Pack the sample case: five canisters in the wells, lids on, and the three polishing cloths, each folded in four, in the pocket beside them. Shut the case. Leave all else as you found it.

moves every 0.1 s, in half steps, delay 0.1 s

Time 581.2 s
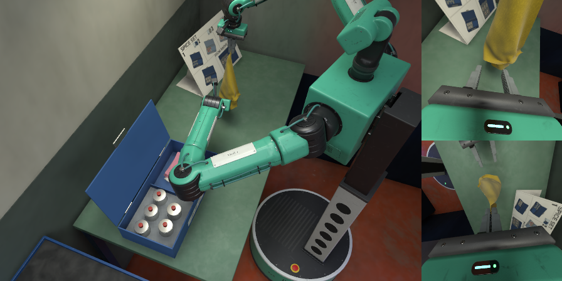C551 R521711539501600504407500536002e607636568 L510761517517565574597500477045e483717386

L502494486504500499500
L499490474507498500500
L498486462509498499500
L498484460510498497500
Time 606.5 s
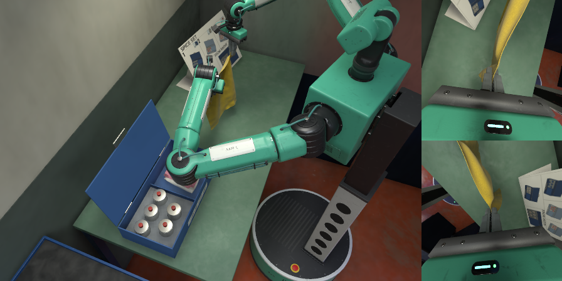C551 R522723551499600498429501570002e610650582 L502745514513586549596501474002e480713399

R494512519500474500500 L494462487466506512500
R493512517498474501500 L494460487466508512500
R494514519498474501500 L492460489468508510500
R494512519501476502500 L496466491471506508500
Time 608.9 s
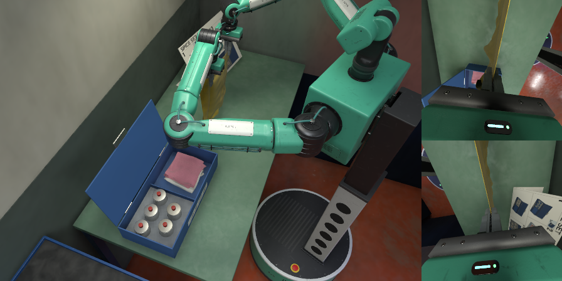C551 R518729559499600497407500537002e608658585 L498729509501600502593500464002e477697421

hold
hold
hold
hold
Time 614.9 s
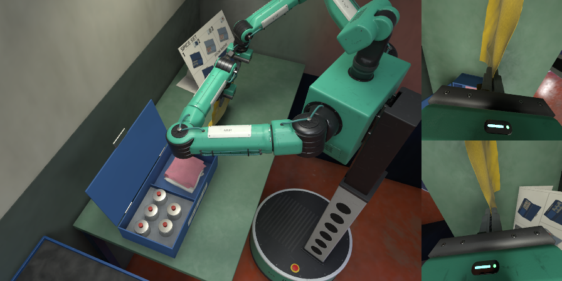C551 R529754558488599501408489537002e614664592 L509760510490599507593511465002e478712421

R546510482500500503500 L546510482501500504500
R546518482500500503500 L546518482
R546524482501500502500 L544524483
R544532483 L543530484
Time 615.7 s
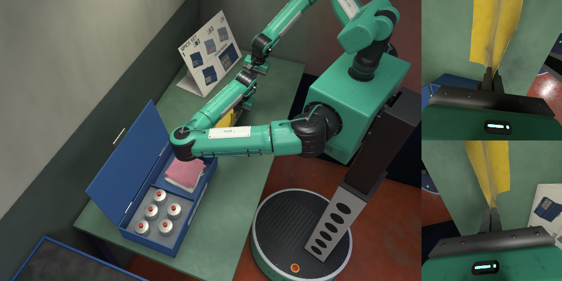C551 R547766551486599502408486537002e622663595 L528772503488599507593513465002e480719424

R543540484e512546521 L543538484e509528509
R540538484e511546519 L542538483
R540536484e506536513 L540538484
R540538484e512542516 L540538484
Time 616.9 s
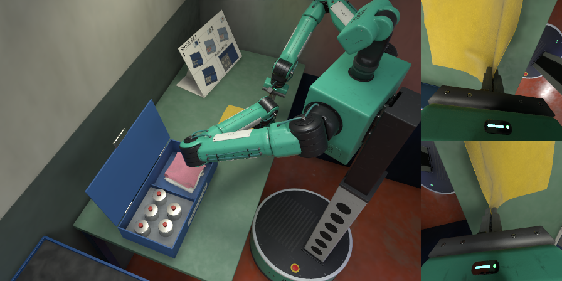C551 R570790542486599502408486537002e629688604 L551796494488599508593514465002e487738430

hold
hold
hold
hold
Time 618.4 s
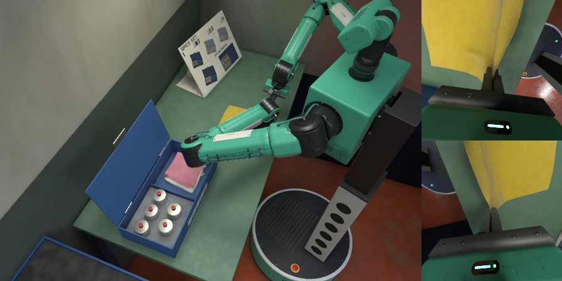C551 R571791541486599502408486537002e629691604 L552798493488599508593514465002e487739430

R465490513494500482500 L466488507493502483500
R456490514492500479500 L460488509492500479500
R455492512491500480500 L457490508492500479500
R456496514492498481500 L457492508493500480500
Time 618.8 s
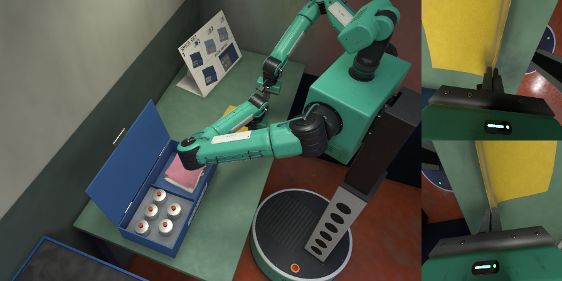C551 R564790544499600497407500537002e623689602 L545796495500600503593501464002e485735424

R456504514494498485500 L458498510494500482500
R456510514494500485500e452514478 L459506512496500483500
R453512514494500485500e451518476 L459510512494500485500
R453512514495500486500e455528478 L458510510494500485500e498492494
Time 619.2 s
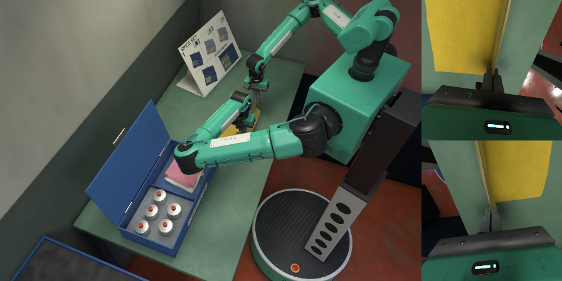C551 R554791547512599492408515536002e615691598 L535796498515599498592486464002e483732418

R458514513495500486500 L461510511495500486500
R460516513495498486500 L465514510495502486500
R466520512495498486500 L470518506495502486500
R470524509496500488500 L473518507494500487500
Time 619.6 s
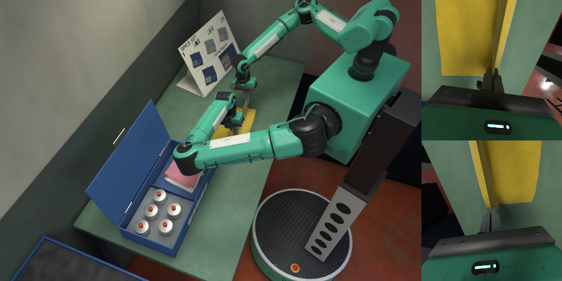C551 R544794550524596487410527534002e606697594 L526799500526596494590474464002e483731417

R473524510496500488500 L476520507494500487500
R473524510496500488500 L476520507496500488500
R473524510496500488500 L475520506496500488500
R473524510496498488500 L475520506495500486500
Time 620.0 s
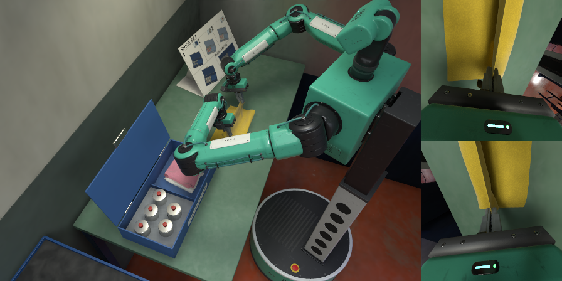C551 R537800552533593484413537533002e598705588 L520803502535593490586463465002e484733418

R473524510496498488500 L476520507494500487500
R475522510496500488500 L479518508495500489500
R481520508495500489500 L482514506496500491500
R485518506496500491500 L485510503497500490500
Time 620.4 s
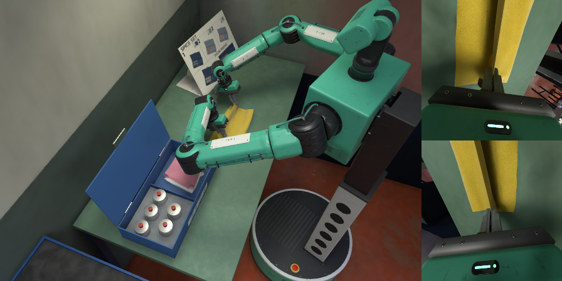C551 R530805554542589481417546531002e590713579 L515808504544588486582453467002e485736422

R485516506499498491500 L488510504497500490500
R486516508497498490500 L488510504496500491500
R486516508497500490500 L488510504496502491500
R487514506497500492500 L488510504497502492500
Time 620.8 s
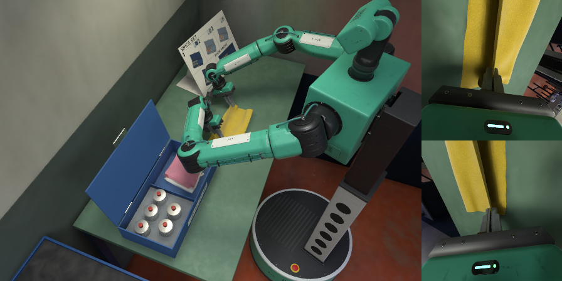C551 R526809555549584478421554529002e583720570 L511811505551584484578446468002e486738425

R493510505498498494500 L492508503495500493500
R498504504499498496500 L496502501
L500500500499500498500
hold
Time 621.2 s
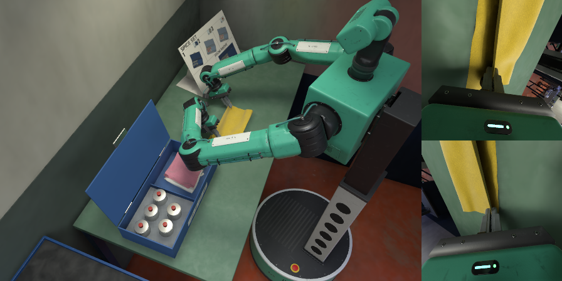C551 R523812556554581476424559527002e579726561 L509813506555581481575441469002e487740428

hold
hold
L502494499
L502492499500500500514
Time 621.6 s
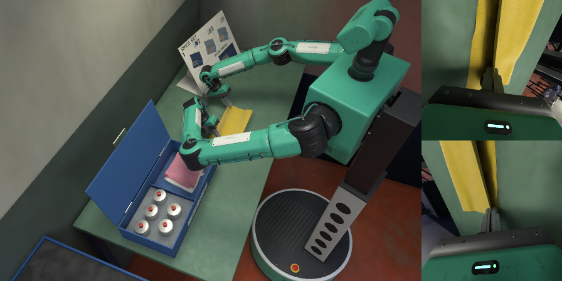C551 R523812557554581476424559527002e578727560 L509813506556581481575441469002e487740428

L502490499500500500512
L502490499
hold
L502496499
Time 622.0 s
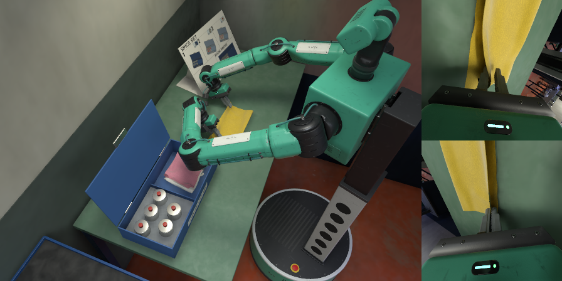C551 R523812557554581477424559528002e578727560 L508811505556581481575441469014e487739427

L500496493
L499496488
L498498484
L496498481
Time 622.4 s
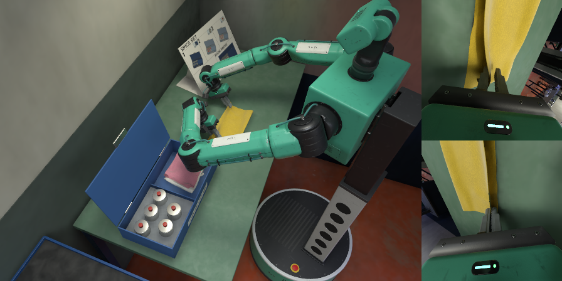C551 R523812557554581477424559527002e578727560 L508811504556581481575441469014e486739426

L494498482
L494498482
L496498483
L498498487
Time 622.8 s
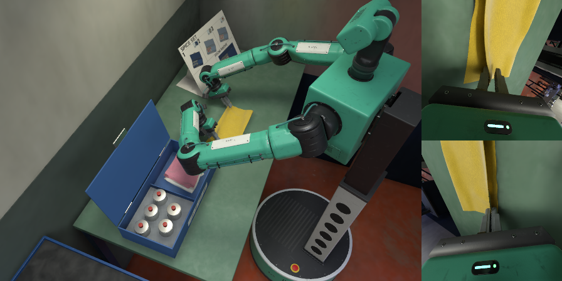C551 R523812557554581477424559527002e578727560 L506811499556581481575441469014e486738422

hold
hold
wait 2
L502496499
L503496500
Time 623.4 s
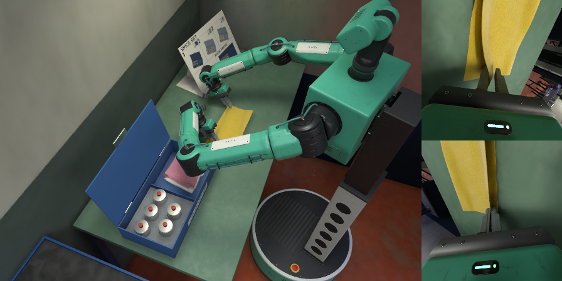C551 R523812557554581477424559527002e578727560 L506811498556581481575441469014e486738421

hold
hold
hold
L500498497
L498498494
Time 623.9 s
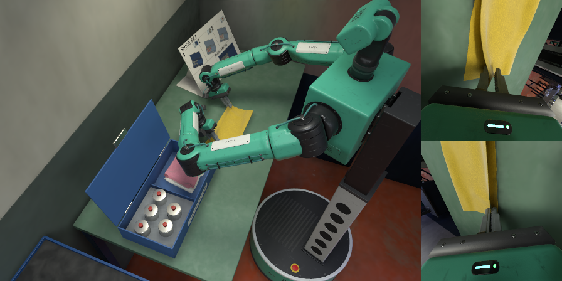C551 R523812557554581477424559527002e578727560 L506811498556581481575441469014e486738421

L497500492
L498502494
L499500496
L502498499
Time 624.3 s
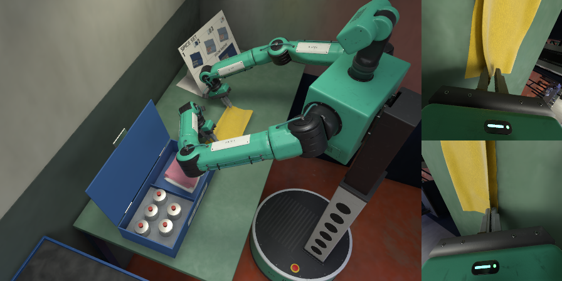C551 R523812557554581477424559527002e578727560 L505811497556581481575441469014e486738420

hold
hold
L503498500500500500494
hold
L503498500500500500497
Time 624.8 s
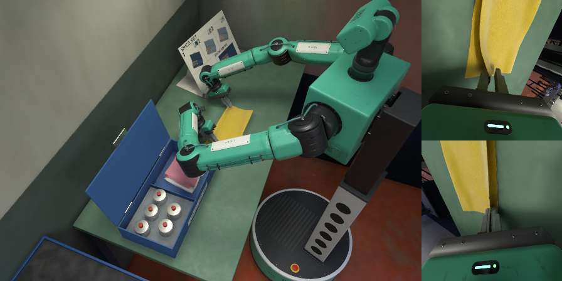C551 R523812557554581477424559527002e578727560 L505811497556581481575441469006e486738420

hold
L502498499501500502497
hold
hold
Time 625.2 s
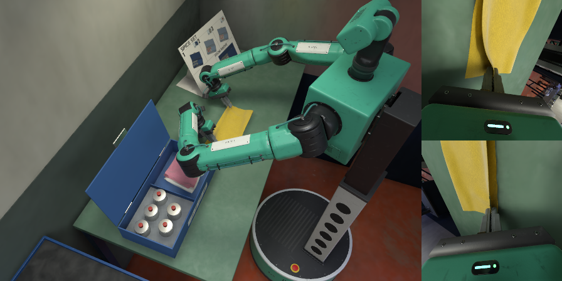C551 R523812557554581477424559527002e578727560 L504811497556581481575441469002e486738420

hold
R504498499500500500518 L503498500500500500518
hold
R504496499501500502500 L501496502500500503500
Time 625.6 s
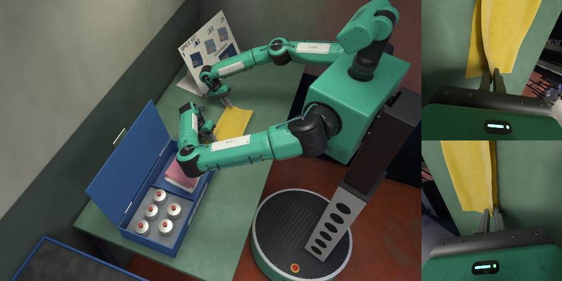C551 R523812557554581477424559528019e578727560 L504811497556581482575441469018e486738419

R504494499 L501496502501500504500
R503494500500502503500 L500496503502500506500
R502496499501502504500 L497496502503500508500
R503496500 L492498503506500515500
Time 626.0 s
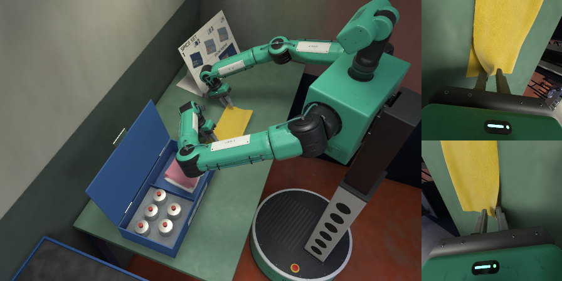C551 R523812557553582476423558528020e579726561 L504811497553583482576444469020e485737419

R501496502501500504500 L486502505508498521500
R497498502505500511500 L480502507510498525500
R489498505508500519500 L477502509511500526500
R484500509510500525500 L478500511509500523500
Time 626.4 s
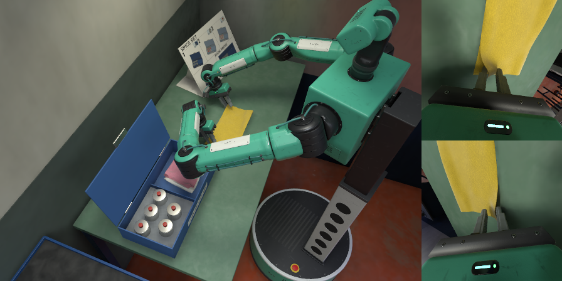C551 R522812557547586479420552530020e580724565 L500812499539591488585459466020e484735417

R481502511511502529500 L476500512507500520500
R478502511512502531500 L474498511506500518500
R477498509512500531500 L477496509507498517500
R483484507511500529500e516462530 L485480506507498520500
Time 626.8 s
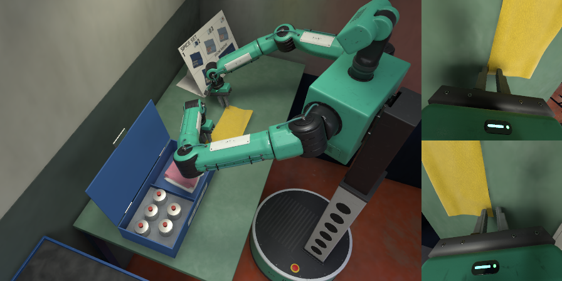C551 R517812559528595487411531534020e585718573 L494812501525597493590474464020e483733416

R489464505512502528500e523448535 L491464504506500523500
R496446501513502525500e524440534 L497448502506500525500
R502440499512500524500 L501442502506500525500
R503448500510500517500 L503448500504500519500
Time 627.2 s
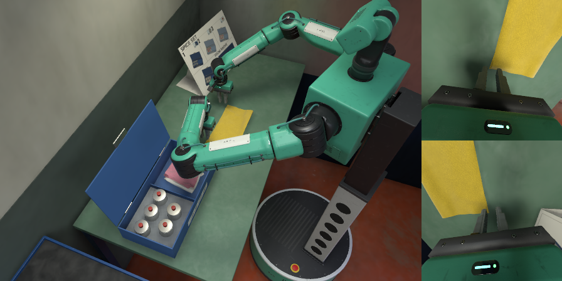C551 R514804560508600496407509536020e590706580 L492804502508600498593492464020e482729413

R503464500506500513500 L503464500502500513500
R502480499 L500482500
hold
hold
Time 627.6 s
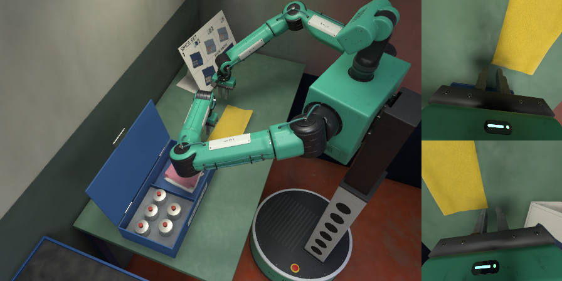C551 R514797560500600500407500536020e593698584 L492797502500600500593500464020e481725412

hold
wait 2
R504498502
hold
R506498501
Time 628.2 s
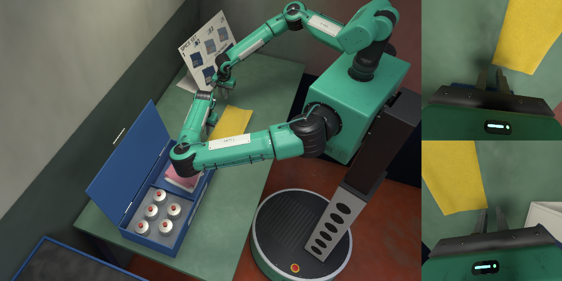C551 R514798560500600500407500536020e593698584 L492798502500600500593500464020e481725412

R504498499 L503496500
hold
hold
R505498497500496500522 L503498500500496500522
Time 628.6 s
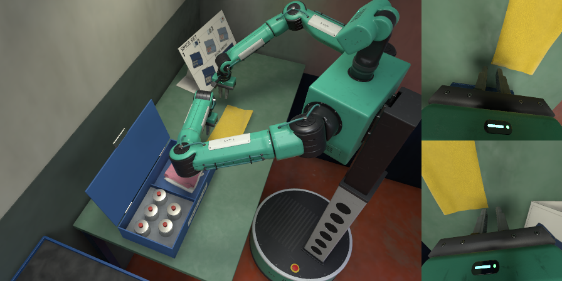C551 R514798560500600500407500536020e594698585 L492797502500600500593500464020e481725412

R509498491500492500500 L503498500500490500500
R514498482500484500500 L504500499501482502500e499498506
R520498476500476500500 L504500499501476502500
R525498470501470502500 L503498498500470500500
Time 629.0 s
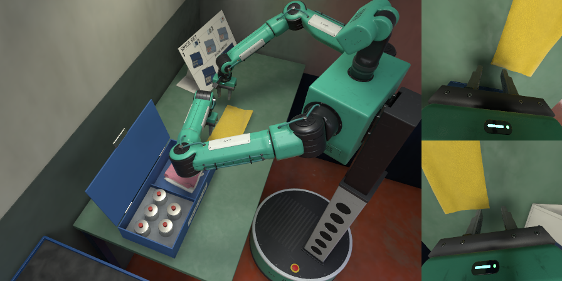C551 R515798558501600500405500530042e594697585 L492798502500600500596500471042e481725412

R527498466500466500500 L503498498500466500500
R526498464500464500500 L503498500498464501500
R526498464500464500500 L503498500498464501500
R528498463498464501500 L503500500500464500500
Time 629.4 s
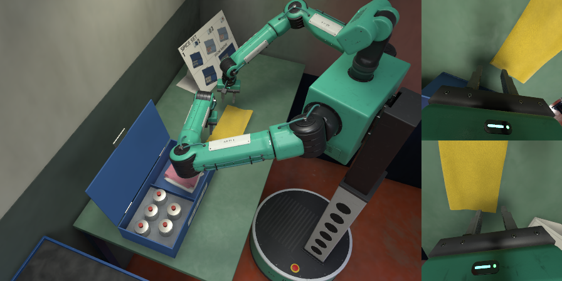C551 R520797551500600501400500506042e595696586 L492798502500600500600500496042e481726411

R528498463497464500500 L504500499500464500500
R528498463499464498500 L504498499501462502500
R527498466500466500500e494494495 L504498499501464502500
R526498464500464500500 L504500499500464500500
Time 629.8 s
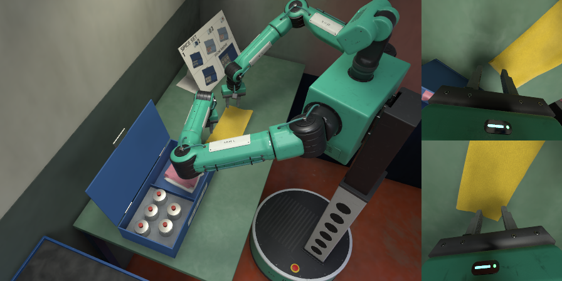C551 R525798544500600500402500481042e595695586 L492798502500600500598500520042e481727411

R528498463500464500500 L504500499500464500500
R529500465500464500500 L506500501500464500500
R528498463500464500500 L506500501500464500500
R525498463500466500500 L506502498499464498500
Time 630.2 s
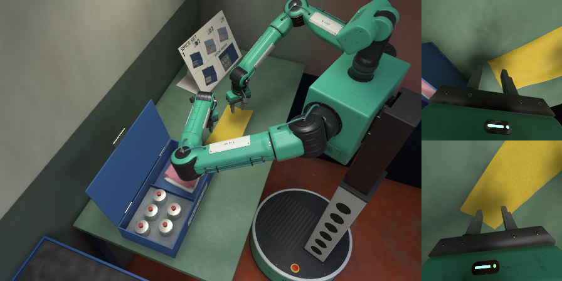C551 R531798536500600501412500452042e594693585 L493798502500600500587500550042e482729411

R519500462500468500500 L506504498499464498500
R510502456500470500500 L506502498500464500500
R501504450500472500500 L504502499500464500500
R491504445500476500500 L506502498500464500500
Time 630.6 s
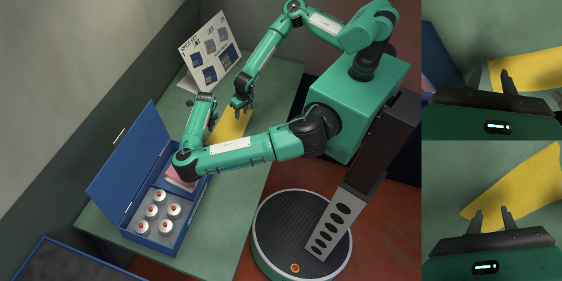C551 R535798527500600501427500432042e592693583 L493799502501600500570499571042e483731410

R483506441500478500500e458510458 L506502498500464500500e501502502
R480506438501480502500 L506504498500470500500
R479506436501480502500 L504504499502474499500
R479506439501480502500 L506506498502482499500
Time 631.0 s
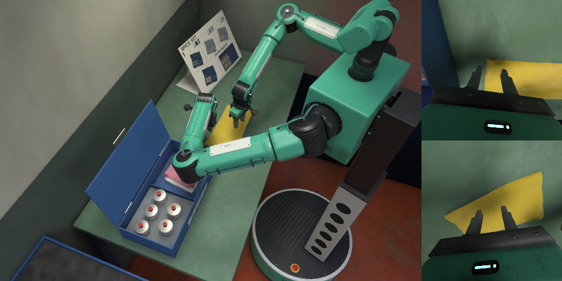C551 R531799514499600501439501421042e583695574 L494800501502600500549499587042e483732410

R480506441501482502500 L506508498500490500500
R480508441501482502500 L507510500500496500500
R481510445501482502500 L506512501
R482510451503486500500 L504512499
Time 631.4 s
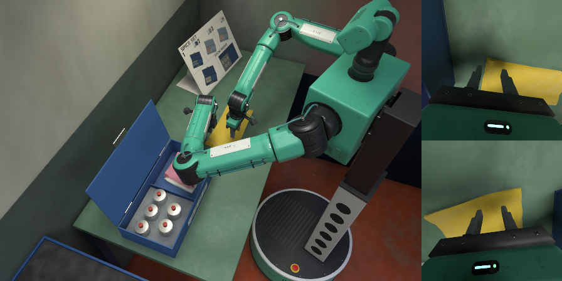C551 R526801501499600502451501413042e576698564 L495802501502600501541498591042e484733409

R483512458503490500500 L506512498
R486516466 L506510498502500499500
R487516475501498502500e489530474 L504510499
R491516480e496540483 L504510499
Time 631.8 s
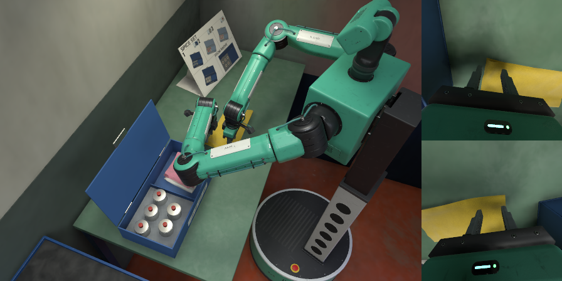C551 R522805491498600504459503409042e571702555 L495805501503600502541497591042e484735409

R494514485501500502500e497536490 L506508501
R496510491 L506506501
R497502492 L503500500
R499498496500500500500 L502498499
